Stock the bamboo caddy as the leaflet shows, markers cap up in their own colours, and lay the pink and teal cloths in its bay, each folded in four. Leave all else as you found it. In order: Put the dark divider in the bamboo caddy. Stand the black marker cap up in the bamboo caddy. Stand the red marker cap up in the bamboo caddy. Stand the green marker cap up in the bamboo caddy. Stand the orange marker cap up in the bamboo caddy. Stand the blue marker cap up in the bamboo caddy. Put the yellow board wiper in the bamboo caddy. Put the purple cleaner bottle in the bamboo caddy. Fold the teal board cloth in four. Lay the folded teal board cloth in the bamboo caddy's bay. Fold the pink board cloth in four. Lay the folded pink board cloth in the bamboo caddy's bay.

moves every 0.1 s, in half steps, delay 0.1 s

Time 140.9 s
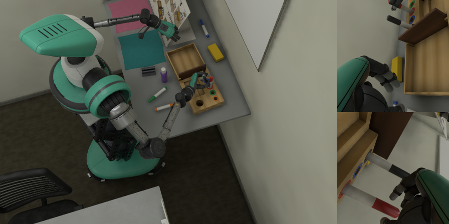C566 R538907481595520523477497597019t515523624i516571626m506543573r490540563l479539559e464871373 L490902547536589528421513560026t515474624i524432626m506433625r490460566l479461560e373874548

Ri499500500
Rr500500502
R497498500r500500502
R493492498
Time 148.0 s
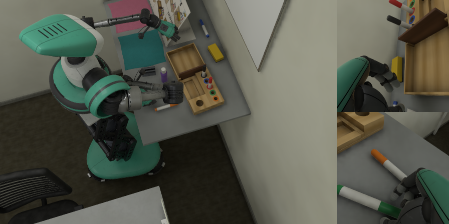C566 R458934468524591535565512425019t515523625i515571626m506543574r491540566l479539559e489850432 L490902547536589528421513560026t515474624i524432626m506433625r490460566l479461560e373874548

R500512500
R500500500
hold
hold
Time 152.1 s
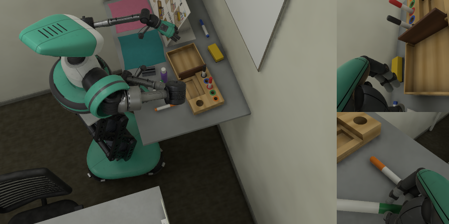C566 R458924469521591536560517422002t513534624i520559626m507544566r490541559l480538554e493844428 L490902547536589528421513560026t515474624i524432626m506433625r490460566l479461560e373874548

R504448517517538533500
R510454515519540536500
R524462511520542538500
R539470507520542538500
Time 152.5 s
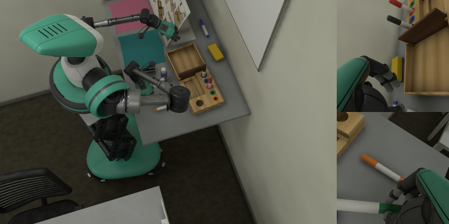C566 R458913472511590542532537413002t513534624i520559626m507544566r490541559l480538554e496839416 L490902547536589528421513560026t515474624i524432626m506433625r490460566l479461560e373874548

R557478500518542537500
R566482495518542537500
R572486493519544536500
R573486495520544538500
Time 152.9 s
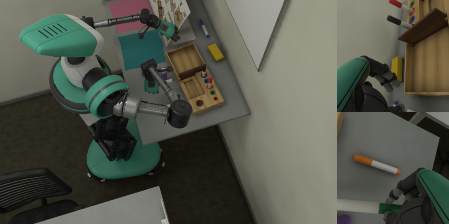C566 R468908473502585552494552415002t513534624i520559626m507544566r490541559l480538554e496835396 L490902547536589528421513561026t515474624i524432626m506433625r490460566l479461560e373874548

R573488495520542538500
R572488493520542538500
R572488493519542536500
R572486493519542536500
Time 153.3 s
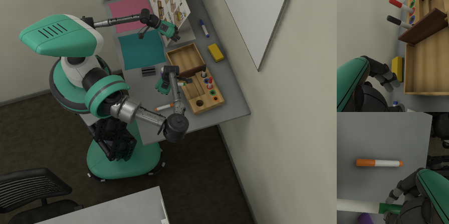C566 R482905472498577563456557430002t513534624i520559626m507544566r490541559l480538554e491832381 L490902547536589528421513561026t515474624i524432626m506433625r490460566l479461560e373874548

R570488494519542536500
R570488494519544536500
R569488496519544536500
R569486496521544535500
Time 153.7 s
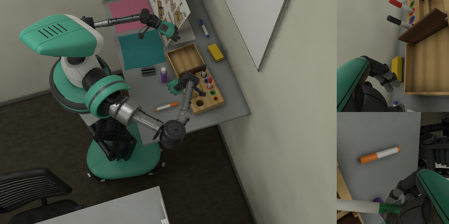C566 R496902472501568573425549455002t513534624i520559626m507544566r490541559l480538554e488832374 L490902547536589528421513560026t515474624i524432626m506433625r490460566l479461560e373874548

R569486496521542535500e488524489
R567488494522542536500e487534490
R566490493520542538500e488536494
R569488496519544536500e492530499
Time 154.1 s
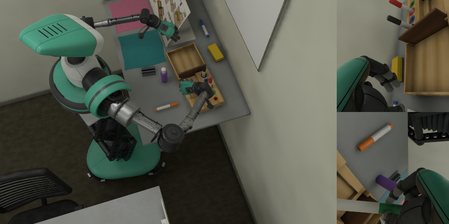C566 R509899471507559580408534483002t513534624i520559626m507544566r490541559l480538554e486836372 L490902547536589528421513560026t515474624i524432626m506433625r490460566l479461560e373874548

R567486497519544536500e493528501
R566486498521544535500e491534502
R566488498521544535500e490538503
R566488498519544536500e491538508
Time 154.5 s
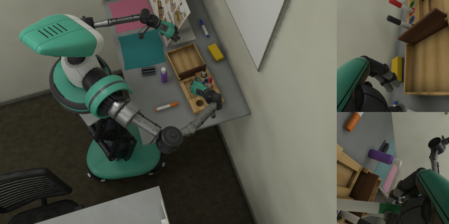C566 R525895470519550585402506519002t513534624i520559626m507544566r490541559l480538554e484842372 L490902547536589528421513561026t515474624i524432626m506433625r490460566l479461560e373874548

R560494498517540533500e489538509
R553502498516534529500e489542512
R538512500512526521500e489538512
R526518500509518514500e492530512
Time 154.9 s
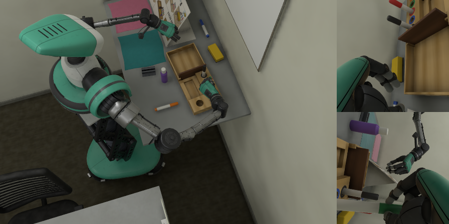C566 R538894470530546584412479543002t513534624i520559626m507544566r490541559l480538554e482850374 L490902547536589528421513560026t515474624i524432626m506433625r490460566l479461560e373874548

R511518501e492522509
R503518500501504502500
hold
hold
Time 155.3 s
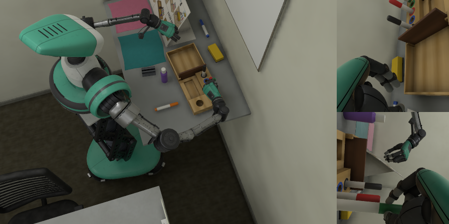C566 R541897470534544583417472549002t513534624i520559626m507544566r490541559l480538554e481855376 L490902547536589528421513560026t515474624i524432626m506433625r490460566l479461560e373874548

hold
R500502500504500499500
R502504499509500498500e494518508
R503504500510500497500
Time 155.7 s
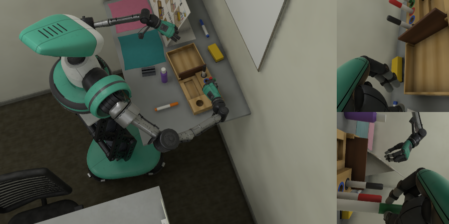C566 R541898470535544583418472549002t513534624i520559626m507544566r490541559l480538554e481856376 L490902547536589528421513560026t515474624i524432626m506433625r490460566l479461560e373874548

R503504500509500498500
hold
hold
hold
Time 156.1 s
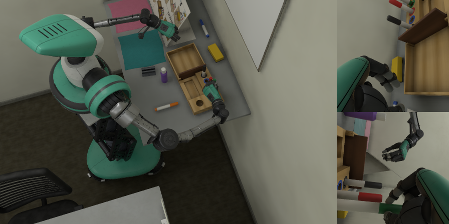C566 R542899470535538585417470547002t513534624i520559626m507544566r490541559l480538554e480859378 L490902547536589528421513560026t515474624i524432626m506433625r490460566l479461560e373874548

R502500499e496508501
R502502499e494512505
R500506500e496514508
R501506502e496510508
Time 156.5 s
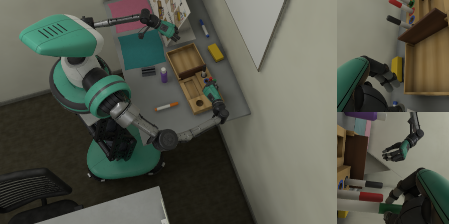C566 R542899470535538585417470547002t513534624i520559626m507544566r490541559l480538554e479860378 L490902547536589528421513560026t515474624i524432626m506433625r490460566l479461560e373874548

R500510500e496512508
R500510500e495512507
R500510500e495512507
R500510500e496512508
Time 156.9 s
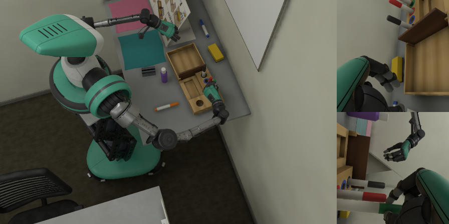C566 R542901470535538585417470547002t513534624i520559626m507544566r490541559l480538554e478862380 L490902547536589528421513560026t515474624i524432626m506433625r490460566l479461560e373874548

R500512500
R498512501
R498512501
R500512500
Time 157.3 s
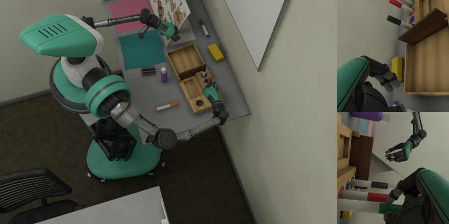C566 R542903470535538586417470547002t513534624i520559626m507544566r490541559l480538554e478864382 L490902547536589528421513560026t515474624i524432626m506433625r490460566l479461560e373874548

R500512500
R500512500
R498510501
R498510501e495512509
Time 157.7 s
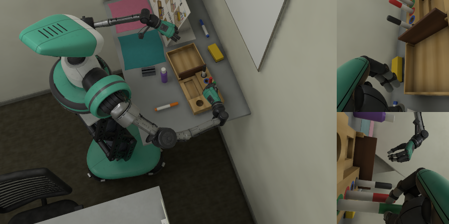C566 R542906470535538585417470547002t513534624i520559626m507544566r490541559l480538554e478865383 L490902547536589528421513560026t515474624i524432626m506433625r490460566l479461560e373874548

R499512498
R499514498
R500512500
R500510500
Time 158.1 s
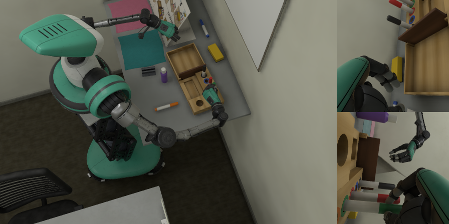C566 R542908470535538586417470547002t513534624i520559626m507544566r490541559l480538554e477867385 L490902547536589528421513560026t515474624i524432626m506433625r490460566l479461560e373874548

R500510500
hold
R500498500
hold
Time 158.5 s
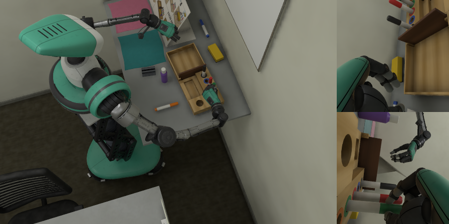C566 R542909470535538586417470547001t512535624i520559626m507544566r490541559l480538554e477868386 L490902547536589528421513560026t515474624i524432626m506433625r490460566l479461560e373874548

hold
hold
hold
hold
Rt504513496i500486495l499500500
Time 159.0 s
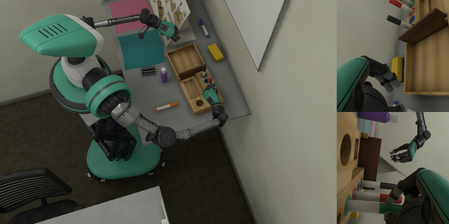C566 R542909470535538585417470547001t513535624i520558626m507544566r490541559l480538554e477868385 L490902547536589528421513560026t515474624i524432626m506433625r490460566l479461560e373874548

Rt500501500i500499500l499500500
Rt500499500i500501500l501500500
Rt500499500i500501500l501500500
Rt501498499i500501499
Rt501498500i500502500
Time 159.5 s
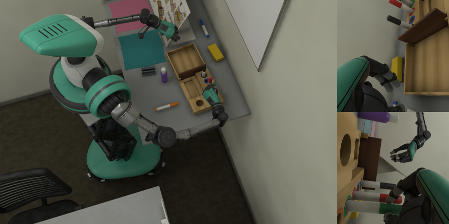C566 R542909470535538585417470547005t512532624i520561626m507544566r490541559l479538554e477867385 L490902547536589528421513560026t515474624i524432626m506433625r490460566l479461560e373874548

Rt501492500i499508499m500500503r500500502l500500502
Rt501491501i497510500m500500505r500498503l500500503
Rm500500506r500498503
Rt501497500i496503500m500500505r500499503
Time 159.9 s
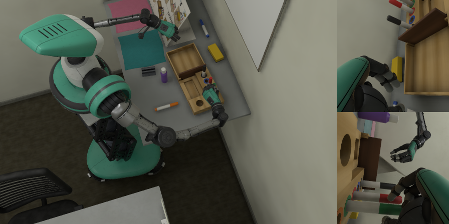C566 R542909470535538585417470547017t514525624i518569626m507543570r490540561l479538557e477867385 L490902547536589528421513560026t515474624i524432626m506433625r490460566l479461560e373874548

Rt501499500l500501501
Rm500500502r500500502
Rr500500502l500501501
Rl500500501
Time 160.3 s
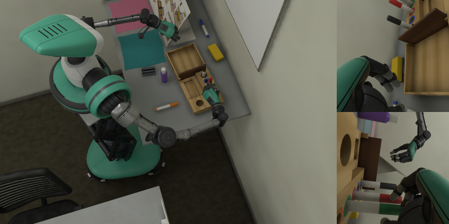C566 R542909470535538585417470547019t515523624i515571625m507543574r490539564l479539558e477867385 L490902547536589528421513560026t515474624i524432626m506433625r490460566l479461560e373874548

Rl500500501
Rr500501501l500500501
R497496497e494506499
R496488493e491506492
R493480488e488504482
R490470482498500501500e484500471
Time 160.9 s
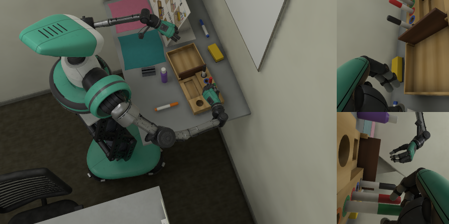C566 R542908469535538586417470547019t515523624i515571625m507543574r490540566l478539559e476868385 L490902547536589528421513560026t515474624i524432626m506433625r490460566l479461560e373874548

R482470478495502507500e480500462
R472474479487504513500e475496453
R459486482478508521500e474488446
R447498486469510528500
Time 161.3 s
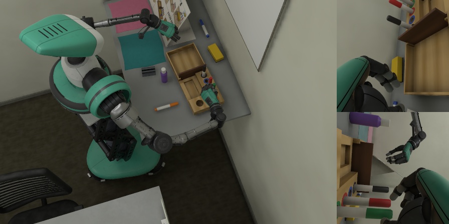C566 R538903465535543583419468550019t515523624i515571625m507543574r490540566l478539559e472868378 L490902547536589528421513561026t515474624i524432626m506433625r490460566l479461560e373874548

R438508491462512536500
R434516495459512538500
R434520495458514540500
R434522495456514541500e516444472
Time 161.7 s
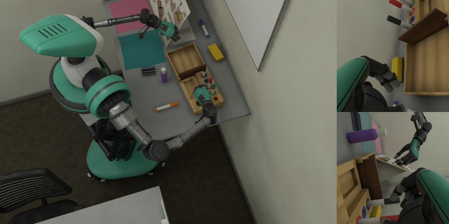C566 R528905463529566570430466562019t515523624i515571625m507543574r490540566l478539559e469861366 L490902547536589528421513560026t515474624i524432626m506433625r490460566l479461560e373874548

R434520495456514541500e522446482
R434520495456514541500e522458495
R434522495457514543500e518474503
R435524496457514543500
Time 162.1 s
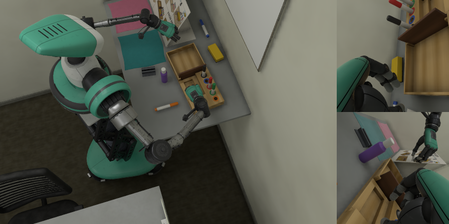C566 R512911461510591540448471580019t515523624i515571625m507543574r490540566l478539559e472851362 L490902547536589528421513560026t515474624i524432626m506433625r490460566l479461560e373874548

R437526495456514541500
R437526495456514541500
R439528495458514540500
R443534497461512537500
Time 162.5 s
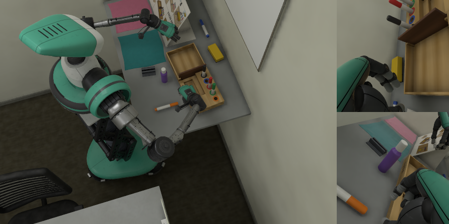C566 R498917459484598511462484591019t515523624i515571625m507543574r490540566l478539559e475850365 L490902547536589528421513560026t515474624i524432626m506433625r490460566l479461560e373874548

R453538497467510529500
R466538497478508521500
R479534496487504513500
R489528499492502506500
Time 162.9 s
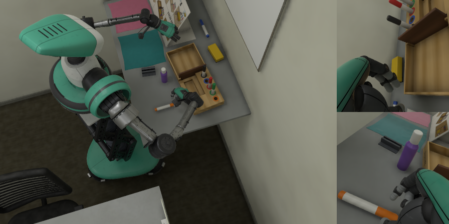C566 R489923457465593492471497596019t515523624i515571625m507543574r490540566l478539559e476856370 L490902547536589528421513560026t515474624i524432626m506433625r490460566l479461560e373874548

R496520501
hold
hold
hold
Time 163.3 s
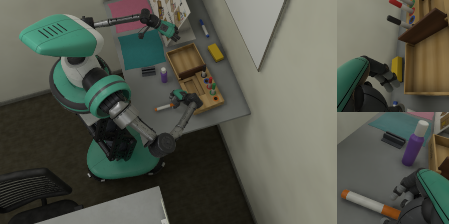C566 R487928457461591488472500596019t515523624i515571625m507543574r490540566l478539559e476858372 L490902547536589528421513560026t515474624i524432626m506433625r490460566l479461560e373874548

R501500502
R501504504
R502508506
R501510507
R502510506
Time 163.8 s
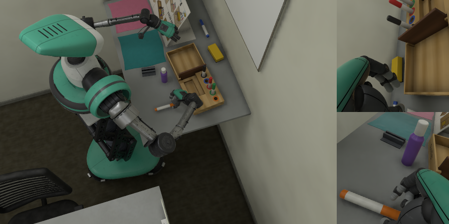C566 R487929458461591488472500596019t515523624i515571625m507543574r490540566l478539559e476859373 L490902547536589528421513560026t515474624i524432626m506433625r490460566l479461560e373874548

R501510504
R500512500
R499512498
R499512498
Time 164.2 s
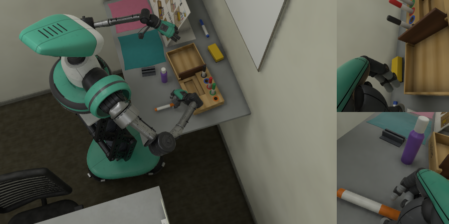C566 R487931459461591488472500596019t515523624i515571625m507543574r490540566l478539559e476861374 L490902547536589528421513560026t515474624i524432626m506433625r490460566l479461560e373874548

R500512500
R500512500
R498512501
R498512501
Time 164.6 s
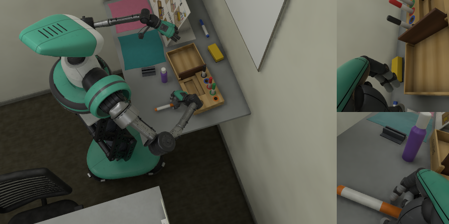C566 R487934459461591488472500596019t515523624i515571625m507543574r490540566l478539559e475862375 L490902547536589528421513560026t515474624i524432626m506433625r490460566l479461560e373874548

R500512500
R502512499
R500500500
hold
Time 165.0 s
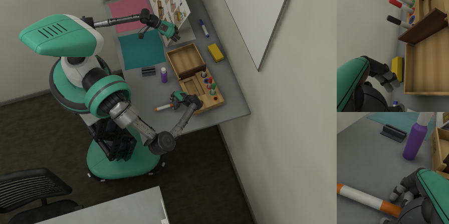C566 R487936459461591489472500596019t515522624i516570625m507543574r490540566l478539559e475863376 L490902547536589528421513560026t515474624i524432626m506433625r490460566l479461560e373874548

hold
hold
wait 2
Rt500502500i500498500
R502500499t500505500i500495500
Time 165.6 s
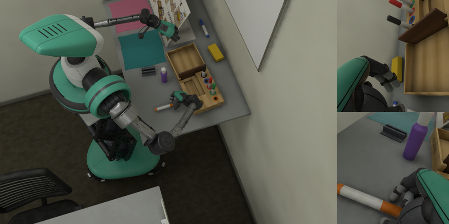C566 R487936459461591489472500596019t515523624i515570625m507543574r490540566l478539559e475863375 L490902547536589528421513560026t515474624i524432626m506433625r490460566l479461560e373874548

hold
Rt500504500i500495500
Rt500504500i500495500
Rt500504500i500495500
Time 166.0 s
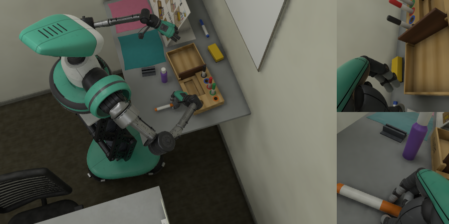C566 R487936459461591489472500596012t515528624i515566626m507543574r490540566l478539559e475863375 L490902547536589528421513560026t515474624i524432626m506433625r490460566l479461560e373874548

Rt500504500i500494500
Rt500504500i501494500
Rt499500500i500498500
Rt500508498i501491497m500500499r500500499
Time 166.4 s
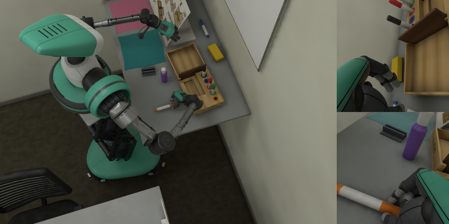C566 R487936459461591489472500596007t515531625i516561626m507543574r490540566l478539559e475863375 L490902547536589528421513560026t515474624i524432626m506433625r490460566l479461560e373874548

Rt502517494i503483493m500500497r500500497l501501498
Rt502521492i503480491
Rt501515495i502488495m500500497r500500497l501501497
Rt501511497i501492498m500500497r500500497
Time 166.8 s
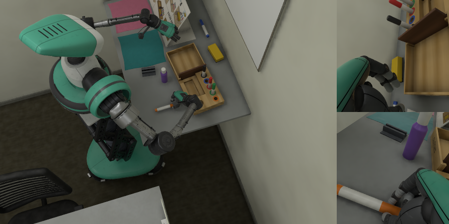C566 R487936459461591488472500596004t515531624i516558625m507544571r490540563l479540557e475863375 L490902547536589528421513560026t515474624i524432626m506433625r490460566l479461560e373874548

Rm500500497l500500498
Rm500500497r500500497l500500498
Rm500500497l500500498
Rm500500497r500500497l500501498
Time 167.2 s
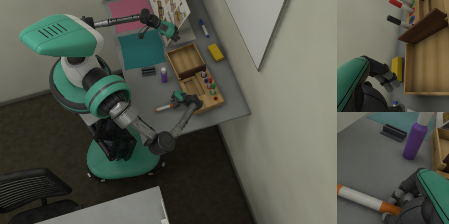C566 R487936459461591488472500596005t515531624i516560625m507544568r491540560l479540555e475863375 L490902547536589528421513560026t515474624i524432626m506433625r490460566l479461560e373874548

Rl502498500
hold
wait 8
R500492500
R500482500
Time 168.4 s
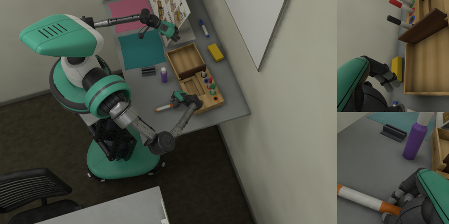C566 R487936459461591489472500596005t515531624i516559626m507544565r491540558l480538554e475863375 L490902547536589528421513560026t515474624i524432626m506433625r490460566l479461560e373874548

R500466500502498499500
R504454502503498497500
R515444503506498495500
R531438503508496488500
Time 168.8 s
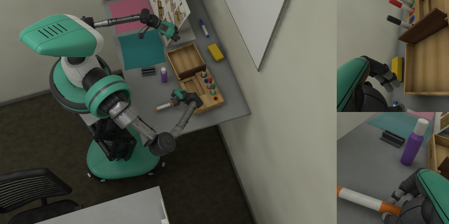C566 R488929459463592489471499596005t515532624i516560626m507544565r491540558l480538554e476860373 L490902547536589528421513560026t515474624i524432626m506433625r490460566l479461560e373874548

R547438503514492479500
R557440503520488471500
R564446502527486463500
R565452501530484458500
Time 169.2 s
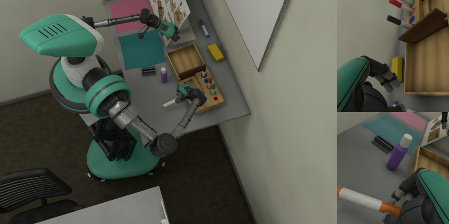C566 R498917460478598498465494593005t515532624i516560626m507544565r491540558l480538554e477854370 L490902547536589528421513560026t515474624i524432626m506433625r490460566l479461560e373874548

R565456501531484456500
R564458499533484455500
R566458498532484453500
R566460498532482453500
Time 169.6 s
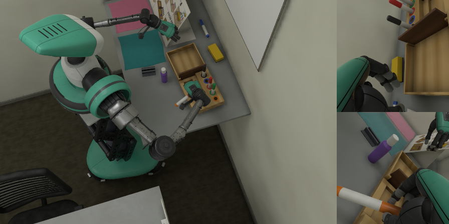C566 R512908460509598519452487587005t515532624i516560626m507544565r491540558l480538554e476848365 L490902547536589528421513561026t515474624i524432626m506433625r490460566l479461560e373874548

R567460500532482453500e495480484
R567462500532484453500e491490486
R568462498532484453500e490502490
R566466498532482453500
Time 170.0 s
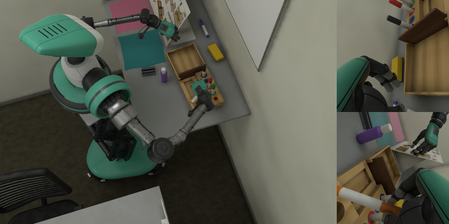C566 R527899461535584542438487578005t515532624i516560626m507544565r491540558l480538554e475845362 L490902547536589528421513561026t515474624i524432626m506433625r490460566l479461560e373874548

R563470498532482453500
R557480497530484455500
R549496496528486459500
R539512497525488464500
